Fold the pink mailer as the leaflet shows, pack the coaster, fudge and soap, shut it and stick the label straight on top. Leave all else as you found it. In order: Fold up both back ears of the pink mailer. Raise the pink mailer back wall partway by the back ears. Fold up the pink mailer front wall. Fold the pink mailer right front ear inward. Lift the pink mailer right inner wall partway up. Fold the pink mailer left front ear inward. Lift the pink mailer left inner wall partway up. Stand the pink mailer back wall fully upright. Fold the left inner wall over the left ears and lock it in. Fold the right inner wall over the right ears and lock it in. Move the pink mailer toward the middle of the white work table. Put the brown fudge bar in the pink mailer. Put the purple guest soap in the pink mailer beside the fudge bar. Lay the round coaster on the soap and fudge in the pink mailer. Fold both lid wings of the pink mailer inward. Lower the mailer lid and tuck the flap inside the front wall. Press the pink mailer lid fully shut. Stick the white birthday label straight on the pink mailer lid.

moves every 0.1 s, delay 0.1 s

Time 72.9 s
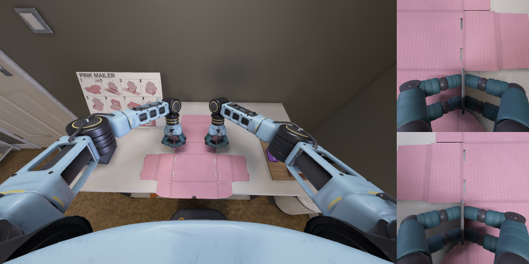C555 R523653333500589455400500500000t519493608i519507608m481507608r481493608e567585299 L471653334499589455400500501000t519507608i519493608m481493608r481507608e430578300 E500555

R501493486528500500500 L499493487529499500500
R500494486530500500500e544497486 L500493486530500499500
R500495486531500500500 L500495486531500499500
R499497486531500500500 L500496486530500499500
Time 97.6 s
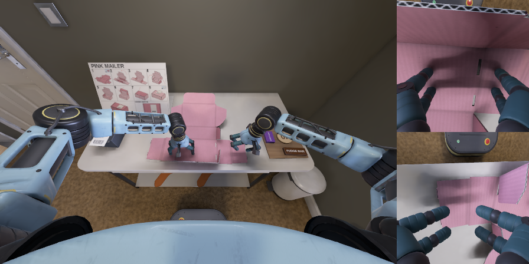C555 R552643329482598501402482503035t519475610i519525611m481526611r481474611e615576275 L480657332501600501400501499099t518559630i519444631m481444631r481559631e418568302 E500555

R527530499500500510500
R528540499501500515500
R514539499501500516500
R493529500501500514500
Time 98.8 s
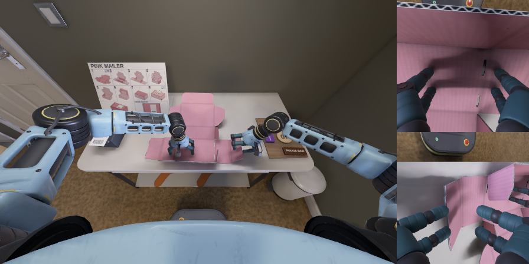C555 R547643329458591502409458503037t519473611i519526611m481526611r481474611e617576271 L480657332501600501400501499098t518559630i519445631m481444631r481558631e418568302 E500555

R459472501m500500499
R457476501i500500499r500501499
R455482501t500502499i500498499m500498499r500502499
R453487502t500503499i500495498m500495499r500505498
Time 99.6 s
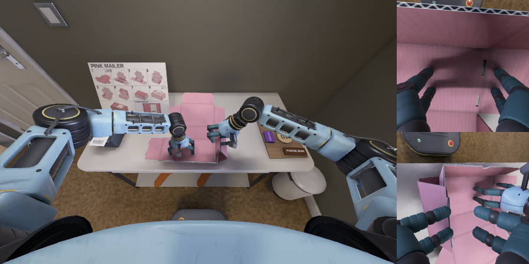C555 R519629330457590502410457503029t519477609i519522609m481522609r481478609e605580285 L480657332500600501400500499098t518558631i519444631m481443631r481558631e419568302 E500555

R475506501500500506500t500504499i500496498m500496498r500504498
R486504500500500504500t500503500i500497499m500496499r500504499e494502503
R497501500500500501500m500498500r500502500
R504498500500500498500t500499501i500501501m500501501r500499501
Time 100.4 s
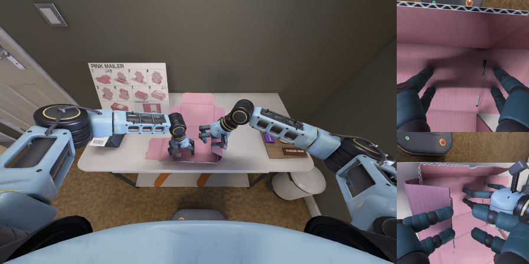C555 R511631330453588501412453503026t519479608i519521608m481521608r481479608e601581287 L480658332500600501400500499098t518558631i519444631m481443631r481558631e419568302 E500555

R514498499500500496500t500492503i500504502m500504502r500496502
R524498499t500494502m500503501r500497501
R535500498t500498501r500496502
R545503498t500500499
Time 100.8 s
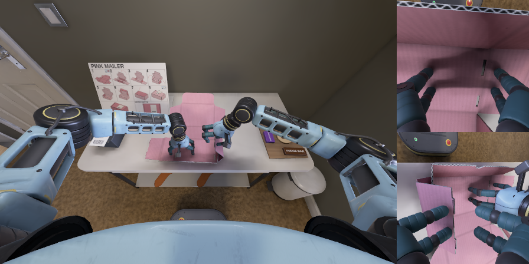C555 R516630330457590502410457503036t519473612i519525610m481525611r481476610e603580286 L480658332500600501400500499098t518558631i519444631m481443631r481558631e419568302 E500555

R550508498t500501499i500501500
R551512498
R543503498500500495500
R530486499499500487500r500500499
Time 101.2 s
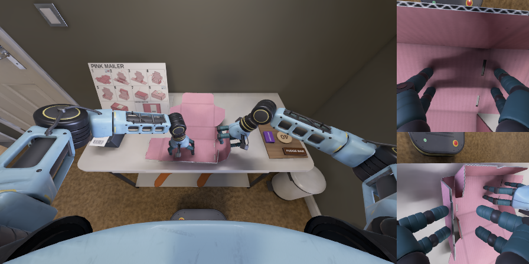C555 R533632329457590502410457503037t519473611i519526611m481526611r481473611e613576277 L480658332500600501400500499098t518558631i519444631m481443631r481558631e419568302 E500555

R514474500500495481500
R502472501501488479500
R494477501502481480500
R491483500503476481500
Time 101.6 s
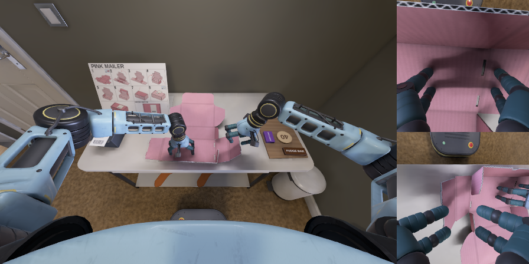C555 R541626329473596501404473498037t519473611i519526611m481526611r481474610e613573279 L480658332500600501400500499098t518558631i519444631m481443631r481558631e418568302 E500555

R492488500502479485500r500500501
R495494500501487491500
hold
hold
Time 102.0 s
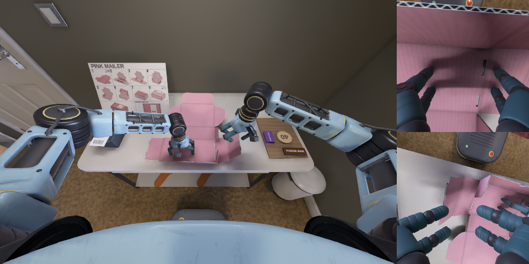C555 R539621329491600499404491474037t519473611i519526611m481526611r481474611e607571287 L480658332500600501400500499098t518558631i519444631m481443631r481558631e419568302 E500555

R499500500500499499500
R497497500501493496500
R495495500502487493500
R496495500502488493500
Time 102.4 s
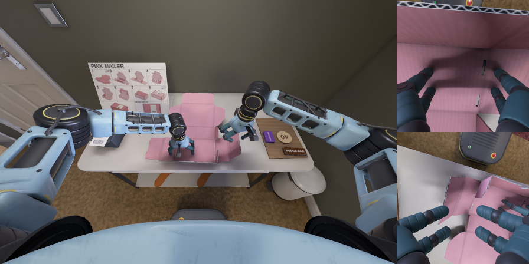C555 R539621329494600499405494471037t519473611i519526611m481526611r481474611e606571288 L480658332500600501400500499098t518558631i519444631m481443631r481558631e419568302 E500555

Re496495506
R499499500500498498500
hold
hold
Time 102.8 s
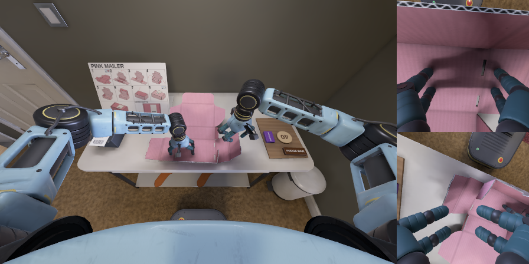C555 R538619329500600501408500461037t519473611i519526611m481526611r481474611e604569290 L480657332500600501400500499098t518558631i519444631m481443631r481558631e419568302 E500555

Rr500499500
Rt500495506i500505506m500505506r500495506
Rt500483516i500517516m500517516r500482516
Rt500470520i500531520m500531520r500469520
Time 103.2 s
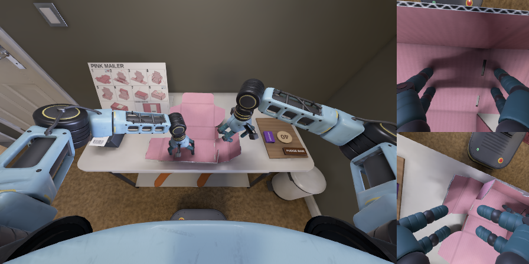C555 R538619329500600500408500461042t519471614i519529613m481529613r481472614e604569291 L480657332500600501400500499098t518558631i519444631m481443631r481558631e419568302 E500555

Rt500467513i500531515m500531515r500469515
Rt500477506i500526507m500526507r500474507
Rt500489501r500486501
Rt500496500
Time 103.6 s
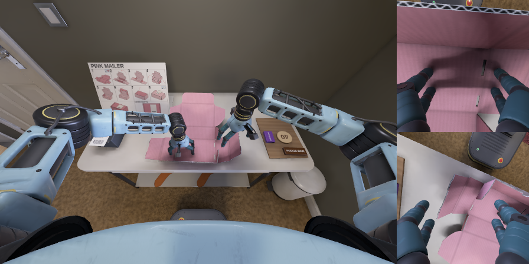C555 R538619329500600500408500461110t519436631i519562631m481562631r481438632e604569291 L480657332500600501400500499098t518558631i519444631m481443631r481558631e419568302 E500555

hold
R499501500500498500500t500501500i500499500m500499500r500501500
R493504501500491500500t500505501i500492502m500492502r500507502
R486507502500482500500t500504500i500496500m500496500r500504500
R480510502500473500500t500508502i500487503m500487503r500512503
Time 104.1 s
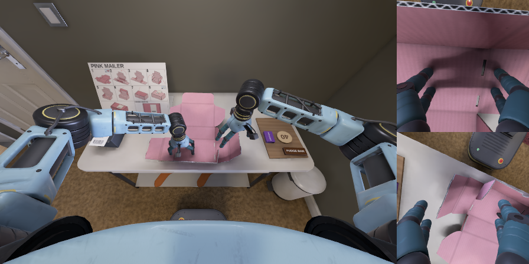C555 R538620329500600500409500458112t519436632i519564632m481564632r481436632e603569291 L480657332500600501400500499098t518558631i519444631m481443631r481558631e418568302 E500555

R477512503500468500500t500502499i500499499m500499499r500501499
R475513503500466500500t500503501i500496501m500495501r500504501
R475513503500465500500t500511502i500484502m500484502r500517502
R475513503500465500500t500502499i500500498m500499498r500500498
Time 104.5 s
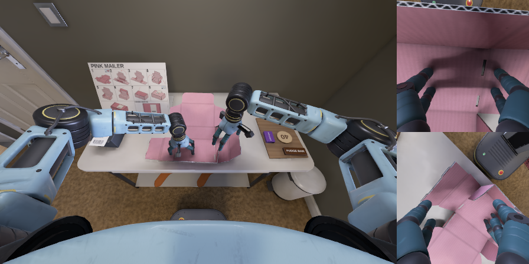C555 R530624330500600500429500429101t519441632i519558633m481558633r481442633e598571295 L480657332500600501400500499098t518558631i519444631m481443631r481558631e419568302 E500555

R475513503500465501500i500502498r500498498
R475514503500465501500t500497498i500505497m500505497r500495497
R476515503501466501500t500501500i500497500m500498500r500503500
R479522502501471500500t500513501i500479501m500480501r500521501
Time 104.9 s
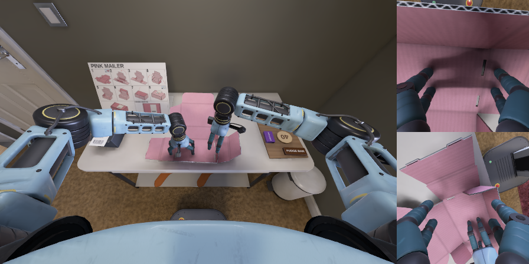C555 R522628331500600499465499406095t519444631i519555632m481555632r481445632e590573298 L480657332500600501400500499098t518558631i519444631m481443631r481558631e419568302 E500555

R482530502501477500500t500504500i500497500m500496500r500503500
R487542501500486500500t500502499i500500499m500500499r500500499
R492551501t500502499i500498499m500498499r500502499e486517498
R495552500t500509500i500487499m500487499r500513499e488517497
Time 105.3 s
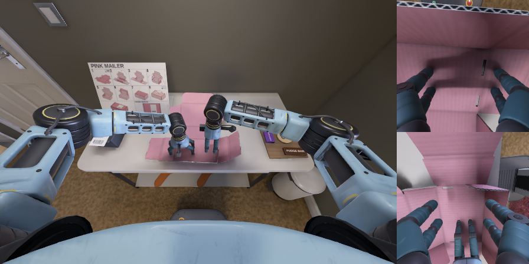C555 R515638332500600500495500400081t519450632i519547632m481546632r481453632e584576300 L480657332500600501400500499098t518558631i519444631m481443631r481558631e419568302 E500555

R497547499t500502500i500498500m500497500r500502500 L500506498t500496501i500505501m500505501r500494501
R499537500t500498499i500505499m500505499r500495499 L500500498t500490502i500513502m500512502r500487502
R500528500t500495499 L500493498t500483502i500524501m500523501r500476502
R500516499 L500485498t500473501i500539498m500538499r500461499
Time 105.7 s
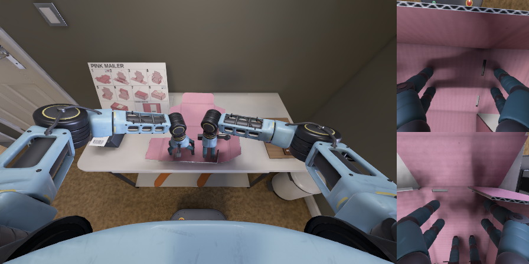C555 R513655332500600499496499400073t519454631i519543632m481542632r481457632e580582299 L480657332500600500400500499096t518557631i519445631m481444631r481557631e419568301 E500555

R500509498t500499500r500495500 L500480499t500469497i500545491m500545492r500455492
Ri500503500m500502500r500494500 L500478500t500506498i500488498m500489498r500510498
Ri500504500m500503500r500494500 L499479501t500514499i500477501m500478500r500522500
Ri500505500r500493500 L500479500
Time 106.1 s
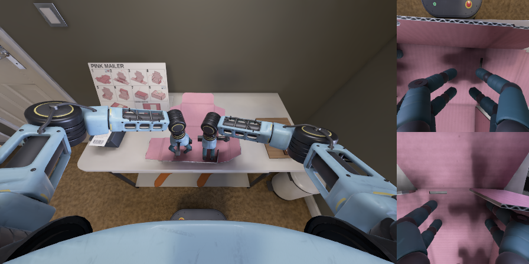C555 R513657333500600500496500400079t519451631i519546631m481547631r481455631e579583299 L480651332500600501400500499029t518529631i519483629m481482630r481518630e417565302 E500555

Ri500506500 L499479500t500504499i500488499m500489499r500511499
Rm500504500r500492500 L498481498i500497499
Ri500507500r500491500 L496483497499499500500t500497497i500503494m500503494r500497494
Rr500490500 L493487494500494499500t500496500i500505499m500505500r500495500
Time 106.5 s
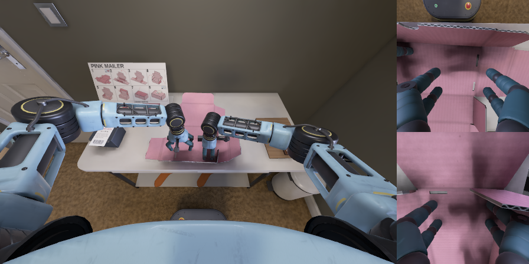C555 R513657333500600500496500400079t519451631i519546631m481547631r481455631e579583299 L480644332500600501400500499072t518545631i519456631m481456631r481544631e415562301 E500555

Ri500507501m500504501r500490500 L490490491501488498500t500490500i500515499m500514500r500486500
Ri500508501r500490500 L486495487502481497500t500496492i500503492m500503492r500497492e478496489
Rr500490500 L482499484502477496500t500496499i500506499m500506499r500494499e475497486
Ri500508500 L479502481502475496500t500491498i500514496m500515496r500485496e472497483
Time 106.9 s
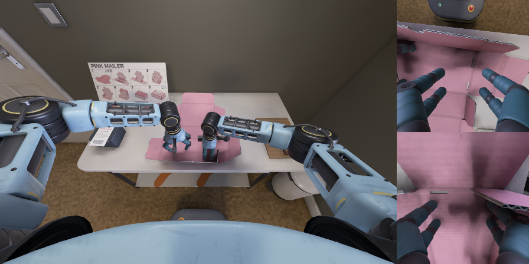C555 R513657333500600500497500400080t519451631i519547631m481550631r481451631e579583299 L477640329502600502401502487055t518537629i519466628m481465629r481535629e409560299 E500555

Rm500500499 L478504480502475496500t500499494i500500492m500501492r500500492
Ri500509499m500498499 L478504479502475496500t500500492i500497492m500497492
Ri500510499r500495499 L478504479502475496500t500496487i500500488m500500487r500500487
L478504479502475496500t500499499i500501499m500501499r500499499
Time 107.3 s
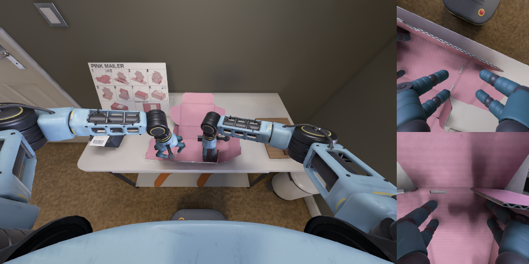C555 R513657333500600500497500400079t519451631i519547632m481551631r481449631e579583299 L469641322506600507409508458049t518534622i519469621m481469621r481531621e400559292 E500555

Ri500511499r500496499 L478504480502475496500t500492497i500513495m500513495r500487496
L479504481502476496500t500497495i500503495m500503495r500497495
R501508497r500499500 L482503482502478496500t500498494m500501494r500499494
Rr500501500 L488502488501485497500t500499495i500498496m500498496r500502496
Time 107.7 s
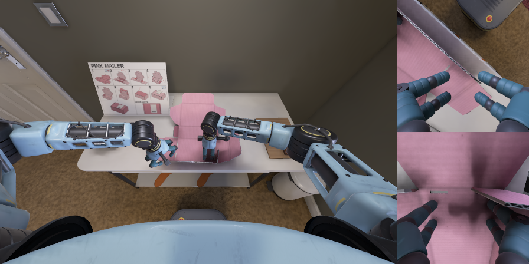C555 R513657333501600500497500400080t519452631i519548631m481549631r481446631e579583299 L462642315508599512427514434036t519528616i519475615m481475616r481525616e391561283 E500555

Ri500511499r500502500 Lt500499499i500501499m500501499r500499499
Rt500499501r500503500 Lt500491496i500511495m500511495r500488495
Rr500504500 Lt500498499i500504498m500503498r500497498
Ri500502500m500500501r500505501 L501500500t500494497i500509495m500509495r500491495
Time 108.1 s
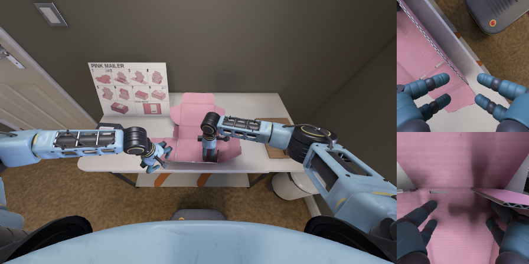C555 R514657333500600500497500400089t519451631i519555631m481549630r481446631e579583299 L459643312509599514437517425034t519526612i519476611m481475612r481525612e387561279 E500555

Ri500494501m500501501 Lt500504501i500494502m500494501r500506501
Rt500503500i500494501m500496501r500505501 Li500494502
Rt500507500i500488502m500490501r500510501 Lm500493502
Rt500511501i500484502m500484501r500516501 L501501501t500502500
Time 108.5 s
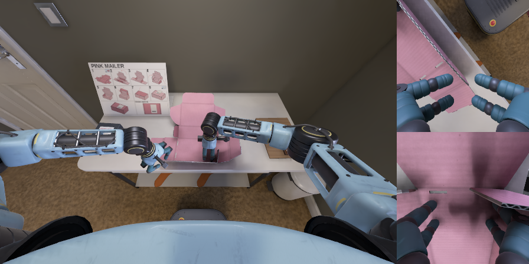C555 R513657333500600500497500400089t519450631i519555631m481548631r481450631e579583299 L459643312509599514436516425031t519525611i519477610m481477610r481523610e387561279 E500555

Rt500511501i500485502m500485501
Rt500507501i500488502m500489501r500512501
Rt500502500i500493500m500496500r500506500
Rt500499500i500495500m500499500r500503500
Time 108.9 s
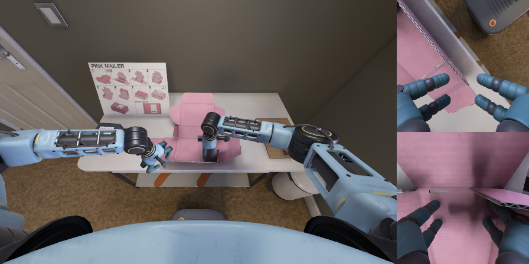C555 R513657333500600500497500400079t519455631i519550631m481543631r481455631e579583299 L459643313509599514436516425036t519526611i519474611m481474610r481526611e388561279 E500555

Ri500496500m500501500r500501500
Rt500498500i500498500m500502500r500499500 L500507503
Rm500503500 L500520508
Rt500497500i500499500r500498500 L501533514
Rm500504501 L502539517500501500500e516514515
L503532522500508500500
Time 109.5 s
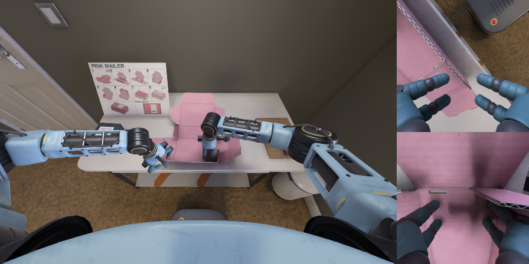C555 R513657333500600500497500400079t519455631i519550631m481543631r481455631e579583299 L459649315509599513436516425036t519526611i519474611m481474610r481526611e389564281 E500555

L505516528500518499500
L510501531498527498500
Rm500505500 L516493532497531496500
Rr500498500 L525491530496529494500
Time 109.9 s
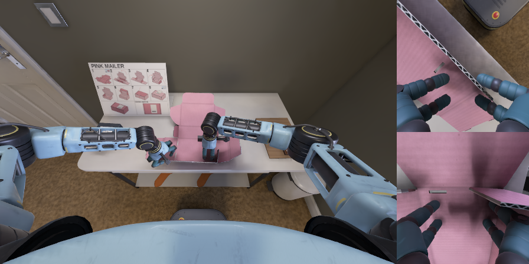C555 R513657333500600500497500400079t519455631i519550631m481543631r481455631e579583299 L460657324512599510424516437036t519526611i519474611m481474610r481526611e395566287 E500555

L534493528496522491500
L541496521497516490500
L545500512499513489500e524509515
L544504500502513489500
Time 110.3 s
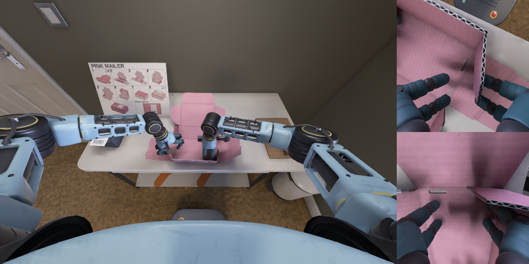C555 R513657333500600500496500400079t519455631i519550631m481543631r481455631e579583299 L470654333522597500411521460036t519526611i519474611m481474610r481526611e403567293 E500555

Rr500497500 L541507489505514488500
L534508482506517488500
L526507478508520487500
L517505482507517490500
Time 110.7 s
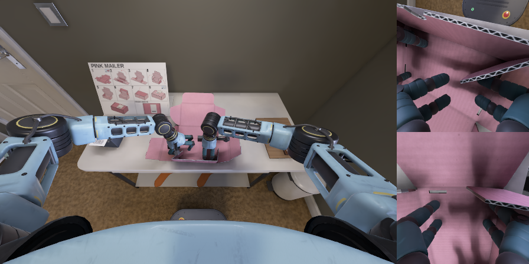C555 R513657333500600500496500400079t518455631i519550631m481543631r481455631e579583299 L485656331535594499409534477036t519526611i519474611m481474610r481526611e408570295 E500555

L509502489
L500501500500500500500
L492499511495489506500
L483498519493482510500
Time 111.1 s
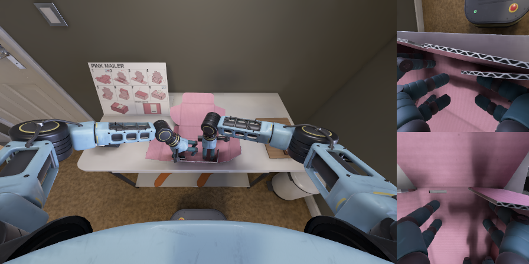C555 R513657333500600500497500400079t518455631i519550631m481543631r481455631e579583299 L489657327543590499410543493036t519526611i519474611m481474610r481526611e407573294 E500555

L474497523493480512500
L467495519494483512500e498487503
L461493512496486511500e490485498
L463485501497490509500e482481493
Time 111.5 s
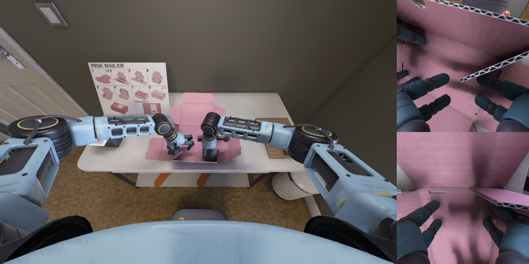C555 R513657333500600500496500400079t518455631i519550631m481543631r481454631e579583299 L481656333532595499409530470036t519526611i519474611m481474610r481526611e407570295 E500555

L471473490498494506500
L482463484499497504500
L491459482
L497467486
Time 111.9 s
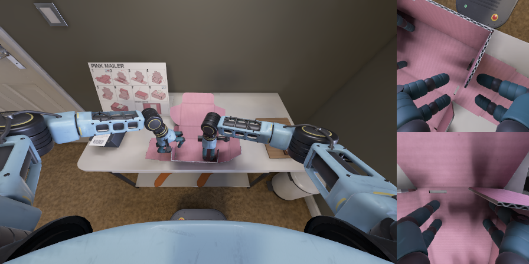C555 R513657333500600500496500400079t518455631i519550631m481543631r481454631e579583299 L470648332524597500411522461036t519526611i519474611m481474610r481526611e400563292 E500555

L500480492
hold
hold
L501500500
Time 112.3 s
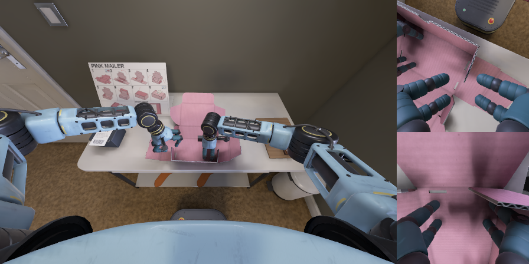C555 R513657333500600500496500400079t518455631i519550631m481543631r481454631e579583299 L469639328523597500410521461036t519526611i519474611m481474610r481526611e397559290 E500555

hold
L493503501500503501500
L479508504502508502500
L462514507503515503500
L450519509504520504500e485499485
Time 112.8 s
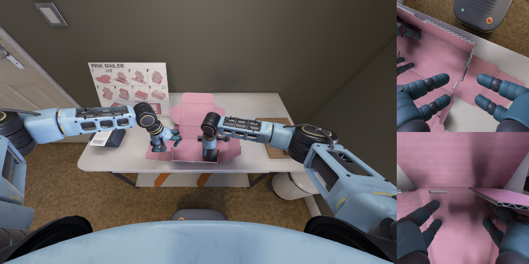C555 R513657333500600500496500400079t518455631i519550631m481543631r481454631e579583299 L467640328522598499409520464036t519526611i519474611m481474610r481526611e396560289 E500555

L443522510504523505500
L441523510505524505500
L449527508504521505500
L464534506503515504500
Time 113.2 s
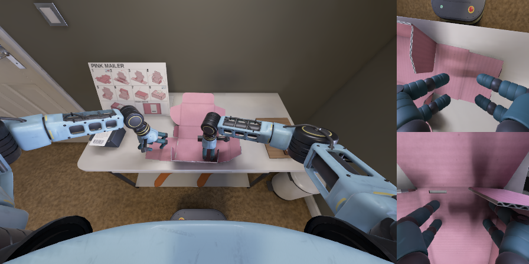C555 R513657333500600500496500400079t518455631i519550631m481543631r481454631e579583299 L448647332517598499402517490036t519526611i519474611m481474610r481526611e390560283 E500555

L481536504502508502500
L493534502
L499524500501501501500
L501514500
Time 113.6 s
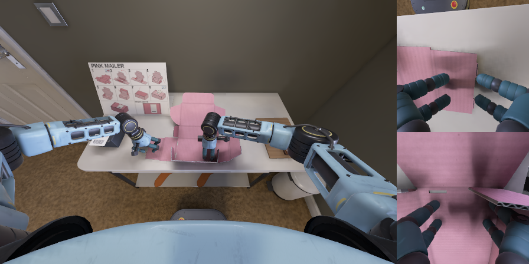C555 R513657333500600500496500400079t518455631i519550631m481543631r481454631e580583299 L438659333515599499401515504036t519526611i519474611m481474610r481526611e391564282 E500555

L504505500
L508503500
L512503499t500501501
L514502499r500501501
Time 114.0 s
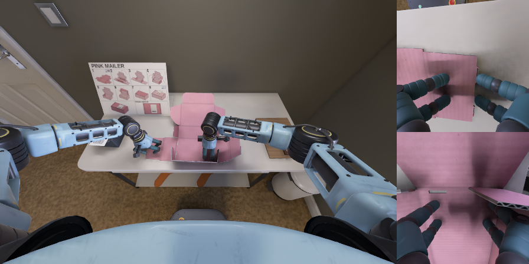C555 R513657333500600500496500400079t518455631i519550631m481543631r481454631e579583299 L439662334513599500401513504035t519525610i519474611m481474610r481526610e392566284 E500555

L514503499
Lt500501501
L511501499
L509495500e500495501
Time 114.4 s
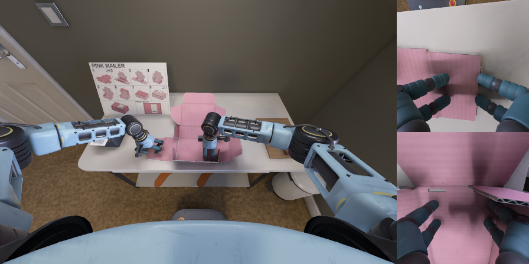C555 R514657333500600500496500400082t519453631i519550631m481546630r481452631e580583299 L441661334512599500401512504037t519527611i519474611m481474610r481527611e393566285 E500555

L510487500t500499499
L511479500
L514473499500499498500t500496496
L517472499t500495496
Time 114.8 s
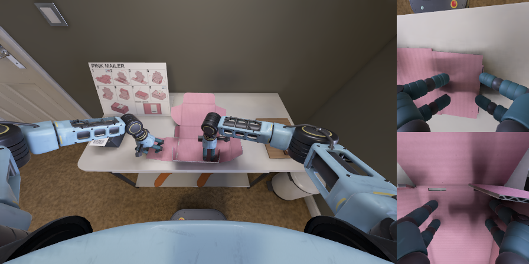C555 R514657333500600500496500400083t519452631i519551631m481548630r481451631e580583299 L442658333513599500401513504040t519530614i519474611m481474610r481527611e393564284 E500555

L519475499500499497500t500495495
L521478499500500496500t500495495
L516480499500500496500t500495496
L505480500
